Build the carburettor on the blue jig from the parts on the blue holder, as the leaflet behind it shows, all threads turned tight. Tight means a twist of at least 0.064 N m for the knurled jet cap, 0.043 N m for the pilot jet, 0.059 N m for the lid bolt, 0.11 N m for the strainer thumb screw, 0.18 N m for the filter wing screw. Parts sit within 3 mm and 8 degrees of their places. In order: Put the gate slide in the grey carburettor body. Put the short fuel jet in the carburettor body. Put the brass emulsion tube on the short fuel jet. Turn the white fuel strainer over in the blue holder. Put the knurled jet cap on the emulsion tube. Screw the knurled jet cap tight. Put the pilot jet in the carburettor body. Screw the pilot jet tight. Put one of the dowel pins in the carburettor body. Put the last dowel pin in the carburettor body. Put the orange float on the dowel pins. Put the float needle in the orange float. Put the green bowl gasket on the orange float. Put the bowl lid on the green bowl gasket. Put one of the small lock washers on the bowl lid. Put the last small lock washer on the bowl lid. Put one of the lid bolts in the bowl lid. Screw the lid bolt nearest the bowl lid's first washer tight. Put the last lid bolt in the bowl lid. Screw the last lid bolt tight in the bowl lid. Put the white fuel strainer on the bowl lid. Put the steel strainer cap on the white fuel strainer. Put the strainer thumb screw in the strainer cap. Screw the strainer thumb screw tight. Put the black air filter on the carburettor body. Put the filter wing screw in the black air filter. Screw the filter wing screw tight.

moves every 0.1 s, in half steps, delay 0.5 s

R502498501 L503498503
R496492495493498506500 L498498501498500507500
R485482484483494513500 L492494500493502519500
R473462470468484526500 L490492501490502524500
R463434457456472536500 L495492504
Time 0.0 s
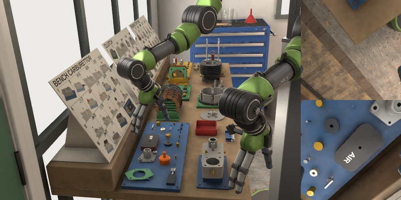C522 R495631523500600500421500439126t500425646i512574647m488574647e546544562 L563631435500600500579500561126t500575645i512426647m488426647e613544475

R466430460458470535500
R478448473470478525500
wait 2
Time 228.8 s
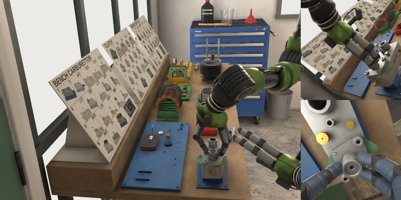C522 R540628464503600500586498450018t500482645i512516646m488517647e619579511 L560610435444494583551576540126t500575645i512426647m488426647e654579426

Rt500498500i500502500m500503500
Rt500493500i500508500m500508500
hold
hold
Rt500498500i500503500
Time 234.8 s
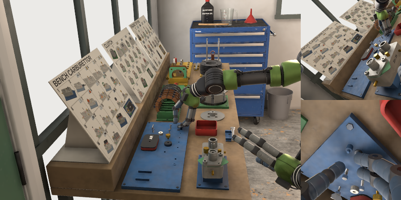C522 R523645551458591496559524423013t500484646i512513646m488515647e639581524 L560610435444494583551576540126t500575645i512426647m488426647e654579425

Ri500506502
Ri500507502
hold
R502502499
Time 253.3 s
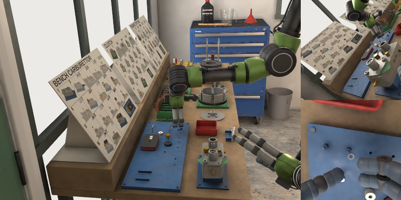C522 R520644546499600505506505400016t500483629i512516631m488516631e607577525 L560610435444494583551576540126t500575645i512426647m488426647e654579426

R502508499
hold
Rt500504500i500496500m500496500
Rm500495500
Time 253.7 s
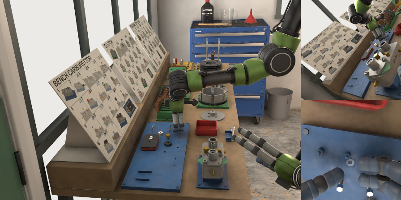C522 R520650546500600505506505400016t500483629i512516631m488516631e606577525 L560610435444494583551576540126t500575645i512426647m488426647e654579426

Rt500504500i500496500
Rt500504500i500496500m500495500
Rt500504501i500496501m500495501
Rt500504501i500496501
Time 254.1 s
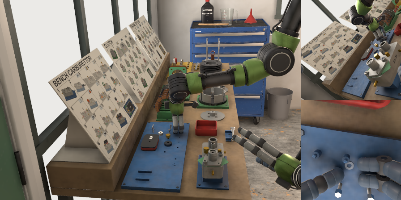C522 R520651546499600505506505400015t500483629i512516630m488515630e605576525 L560610435444494583551576540126t500575645i512426647m488426647e654579426

Rt500504500i500496500m500495500
Rt500499500i500499500m500499500
R504502499t500500499i500499499m500500499
R504496499
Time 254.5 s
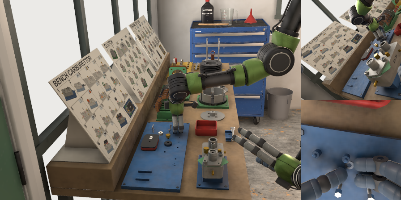C522 R519651546499600505506505400006t500488629i512511630m488510630e605576525 L560610435444494583551576540126t500575645i512426647m488426647e654579426

R504490501
R504482501t500501500
R502478501
R502482499
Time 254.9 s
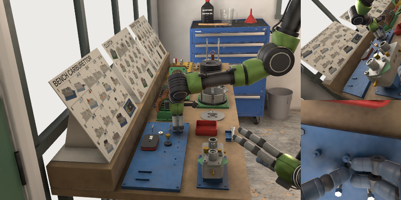C522 R519651546499600505506505400000t500490629i512509631m488506631e605576525 L560610435444494583551576540126t500575645i512426647m488426647e654579426

hold
hold
hold
hold
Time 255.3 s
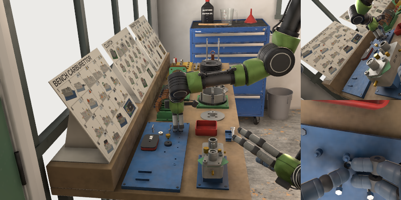C522 R520650546499600505506505400001t500490629i512509631m488506630e606577525 L560610435444494583551576540126t500575645i512426647m488426647e654579426

hold
R502498499
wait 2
R505484482500498500500
R508470462
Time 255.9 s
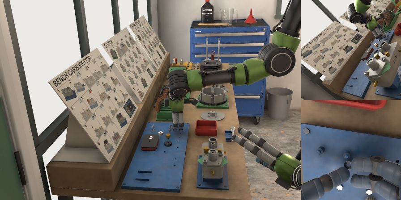C522 R520648546499600505506505400001t500490629i512509631m488506630e606577525 L560610435444494583551576540126t500575645i512426647m488426647e654579426

R511458430500492500500
R514454404500486500500
R517456385500478500500
R520460375500474500500
R520462374500472500500
R520464374499472498500
R519466372499470498500
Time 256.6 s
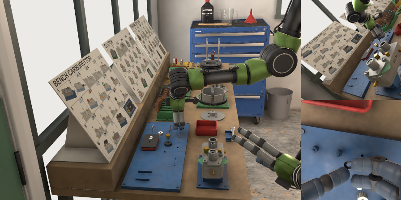C522 R520645541499600505507505400001t500490629i512509631m488506630e608577524 L560610435444494583551576540126t500575645i512426647m488426647e654579426

R519466372499470498500
R520468369498470501500
R521468371498470501500
R521470371498470501500
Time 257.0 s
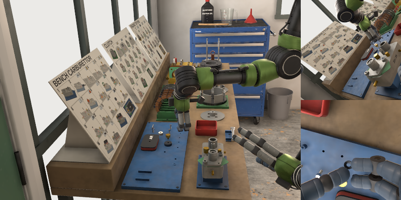C522 R523638523498600506520506402001t500490629i512509631m488506630e612578520 L560610435444494583551576540126t500575645i512426647m488426647e654579426

R521472371500472500500
R521472371499472498500
R519474370499474498500
R519476370498476499500
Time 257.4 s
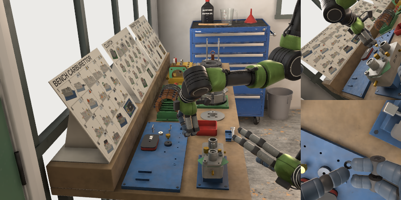C522 R526633503498600506535506407001t500490629i512509631m488506630e613578516 L560610435444494583551576540126t500575645i512426647m488426647e654579426

R520478374498480501500
R518484391
R515490416
R510496449
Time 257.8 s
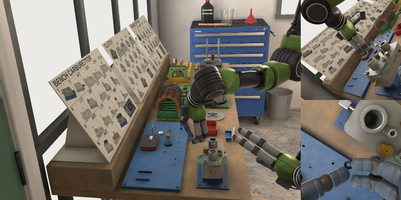C522 R529629483497600506549507413001t500490629i512509631m488506630e612577510 L560610435444494583551576540126t500575645i512426647m488426647e654579426

hold
hold
Rt500501499
hold
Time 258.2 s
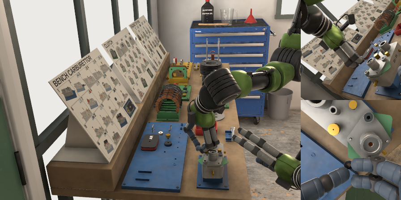C522 R531626463496600505559506420001t500490629i512509631m488506630e609575502 L560610435444494582551576540126t500575645i512426647m488426647e654579426

hold
R503510503
R504522505
R506532507
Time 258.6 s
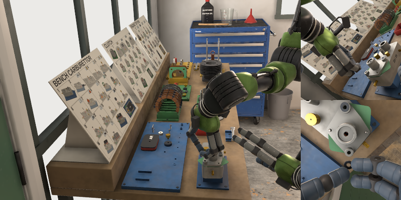C522 R532625456496600505560506420001t500490629i512509631m488506630e608574499 L560610435444494583551576540126t500575645i512426647m488426647e654579426

R506536507
R506528505
R503520503
R503512503
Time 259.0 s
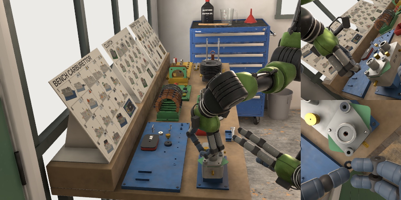C522 R532625456496600505560506420001t500490629i512509631m488506630e608574499 L560610435444494583551576540126t500575645i512426647m488426647e654579426

R502510501
hold
hold
hold
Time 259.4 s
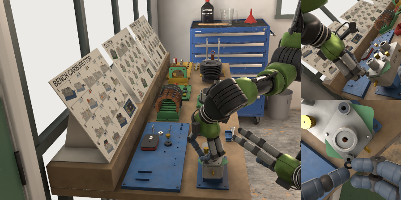C522 R533631457497600505560506420001t500490629i512509631m488506630e608574499 L560610435444494583551576540126t500575645i512426647m488426647e654579426

hold
hold
Rt500501500i500499500
Rt500498500i500502500m500502500
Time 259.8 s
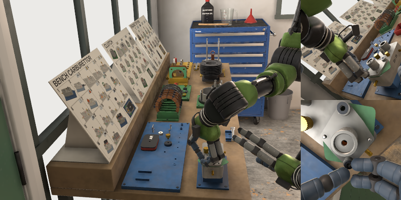C522 R533633457496600505560506420001t500490629i512509631m488506630e608574500 L560610435444494583551576540126t500575645i512426647m488426647e654579426

Rt500497500i500503500m500503500
Rt500495500i500505500m500505500
Rm500506500
hold
Ri500501500
R501494502
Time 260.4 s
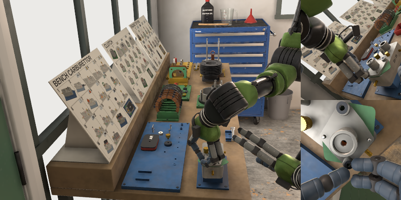C522 R533633457496600505560506420002t500490629i512510631m488507630e608574500 L560610435444494583551576540126t500575645i512426647m488426647e654579426

R501488502
R500468508499498498500
R499440517498496499500
R495430533495494497500
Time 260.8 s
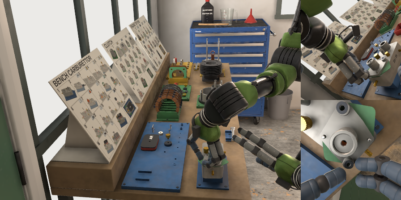C522 R533633457496600505560506420011t500485629i512514631m488513630e608574500 L560610435444494583551576540126t500575645i512426647m488426647e654579426

R490442551492492494500
R489464555492492494500
R491482542494494495500
hold
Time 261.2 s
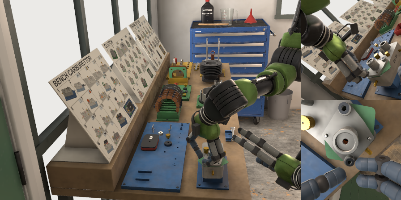C522 R533630457497600505560506420012t500485629i512514631m488514630e608574500 L560610435444494583551576540126t500575645i512426647m488426647e654579426

hold
hold
hold
hold
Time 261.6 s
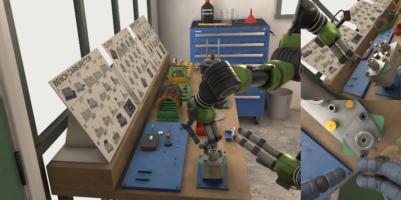C522 R531622464499600501563501423012t500485629i512514631m488514630e609575503 L560610435444494583551576540126t500575645i512426647m488426647e654579426

Rt500497503i500502502m500503503
Rt500484512i500515511m500515512
Rt500463519i500536518m500537519
Rt500449514i500550514m500549514
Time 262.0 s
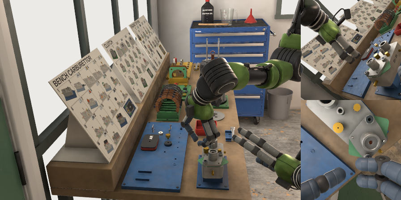C522 R531621466500600500564500423012t500485629i512514631m488514630e610576505 L560610435444494583551576540126t500575645i512426647m488426647e654579426

Rt500456505i500545505m500545505
hold
Rt500487497i500513497m500514497
Rt500495499
hold
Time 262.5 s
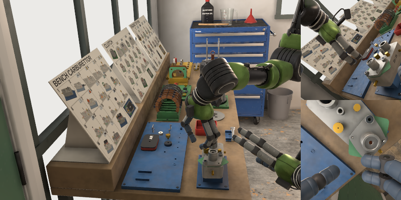C522 R531621466500600500564500423040t500471641i512528642m488528642e610576505 L560610435444494583551576540126t500575645i512426647m488426647e654579426

R502498506t500509500i500492500m500492500
R498498515t500512500i500487500m500488500
R496498528500498500500t500511500i500488500m500488500
R491500542500494500500t500510500i500489500m500489500
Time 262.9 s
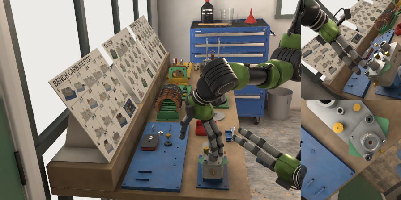C522 R531621466500600500564500423126t500427646i512571647m488572647e610576505 L560610435444494583551576540126t500575645i512426647m488426647e654579426

R490500553500492500500t500511500i500488500m500489500
R488502560500490500500t500511500i500488500m500489500
R489506562500488500500t500510500i500488500m500489500
R488506560500486500500t500511500i500488500m500489500
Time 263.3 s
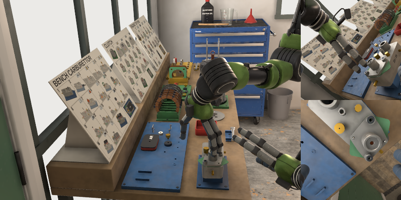C522 R530621467500600500564500423109t500436646i512561647m488562647e610576506 L560610435444494583551576540126t500575645i512426647m488426647e654579426

R488506560500486500500t500511500i500488500m500488500
R488508560501486502500t500511500i500488500m500488500
R488506560501486502500t500511500i500488500m500488500
R488508560500484500500t500512500i500488500m500488500
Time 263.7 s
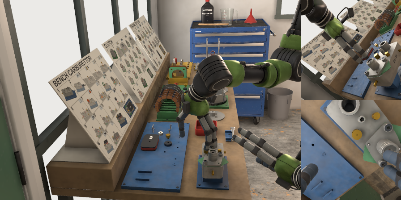C522 R529622474500600500567500426087t500447646i512550647m488552647e611577508 L560610435444494583551576540126t500575645i512426647m488426647e654579426

R488508560500484500500t500512500i500488500m500488500
R488508560500484500500t500513500i500488500m500488500
R488510560501484502500t500513500i500489500m500487500
R488510560501484502500t500507500i500495500m500494500
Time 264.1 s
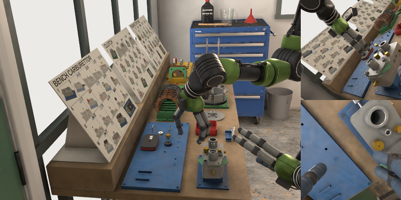C522 R526623485500600500573500432058t500461646i512535647m488537647e614578513 L560610435444494583551576540126t500575645i512426647m488426647e654579426

R488510560501484502500t500507500i500495500m500494500
R488508560500484500500t500503499i500498499m500498499
R490510559500486500500t500503499i500497499m500498499
R490510559500486500500i500499500m500498500
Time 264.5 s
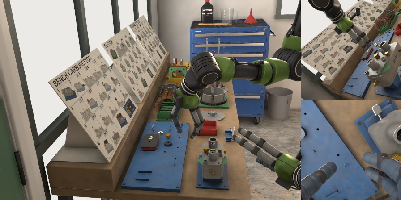C522 R524624493501600500578499438033t500474646i512523647m488525647e616579516 L560610435444494583551576540126t500575645i512426647m488426647e654579426

R488510560501486502500t500501500
R488510560501484502500
R488510560501484502500
R488512560500486500500
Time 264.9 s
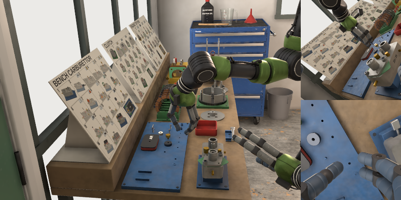C522 R522626502500600500583500445019t500481646i512517646m488518647e618579519 L560610435444494583551576540126t500575645i512426647m488426647e654579426

R488512558500486500500
R488512558500486500500
R488512558501486502500
R489514557501486502500
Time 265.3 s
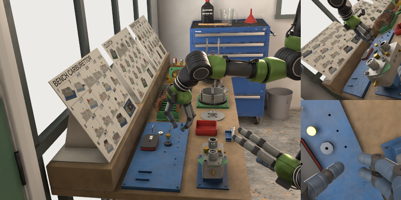C522 R520628511500600500587500451017t500482645i512517647m488517647e619580521 L560610435444494583551576540126t500575645i512426647m488426647e654579426

R489514557501488502500
R489514557500488500500
R488516558500490500500
R488518558500490500500
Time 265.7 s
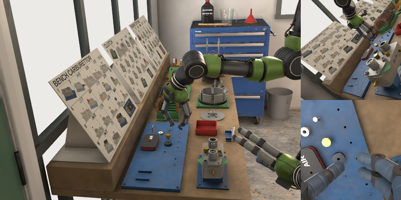C522 R517630520501600500591499458017t500483645i512517647m488517647e619580522 L560610435444494583551576540126t500575645i512426647m488426647e654579426

R487520556
R489522555
R492524546501498502500
R495524535
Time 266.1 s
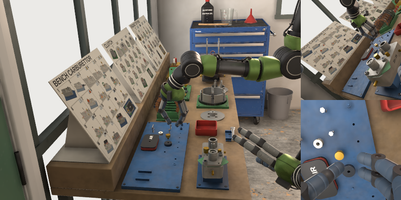C522 R515632529500600500594500465017t500483645i512517647m488517647e618580524 L560610435444494583551576540126t500575645i512426647m488426647e654579426

R498518521
R499512511
hold
hold
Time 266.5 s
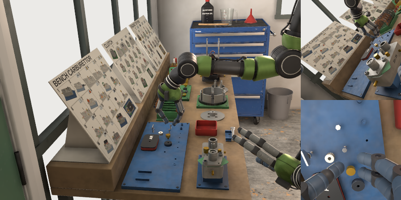C522 R513636538500600500595500468017t500483645i512517647m488517647e616579526 L560610435444494583551576540126t500575645i512426647m488426647e654579426

hold
hold
R502510501
R502520501
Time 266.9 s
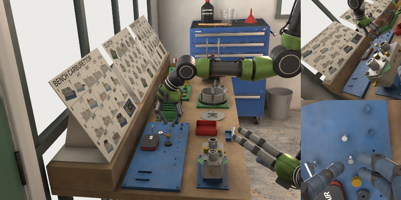C522 R512639541500600500595500469017t500483645i512517647m488517647e615579527 L560610435444494583551576540126t500575645i512426647m488426647e654579426

R502528501
R500530500
R502526499
R502518499
R502510499
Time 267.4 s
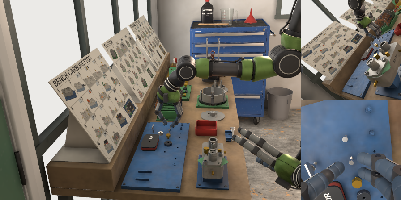C522 R512640541500600500595500469017t500483645i512517647m488517647e615579527 L560610435444494583551576540126t500575645i512426647m488426647e654579426

R502504499
hold
Rt500504500i500496500m500495500
Rt500505500i500495500
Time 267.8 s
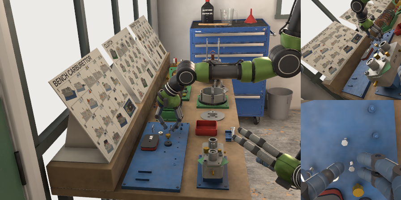C522 R512644541500600500595500469017t500483645i512517647m488517647e615579527 L560610435444494583551576540126t500575645i512426647m488426647e654579426

Rt500505500i500495500m500494500
Rt500505500i500495500m500494500
Rt500505500i500495500m500494500
Rt500505500i500495500m500494500
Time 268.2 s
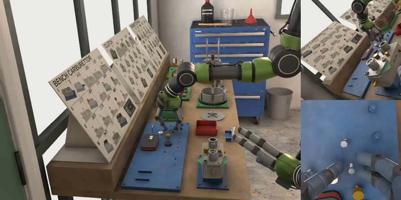C522 R512645541500600500595500469017t500483645i512517647m488516647e615579527 L560610435444494583551576540126t500575645i512426647m488426647e654579426

Rt500500499i500494500m500499500
Rt500502499i500499499m500497498
Rt500505498i500498498m500494497
hold
